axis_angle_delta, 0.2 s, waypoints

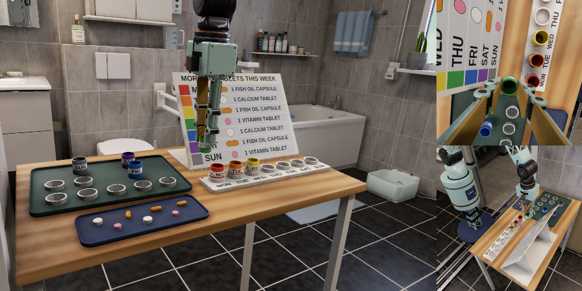R 785 -54 119, 1 1 -100, -100 1 -1, 34. Camera 52 356 356, 81 -50 -30, -51 -86 6

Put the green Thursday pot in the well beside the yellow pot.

position: -3.4 -9.6 0.0; rotation: -0.67 0.71 -0.20 0.7; gripper: 2.6
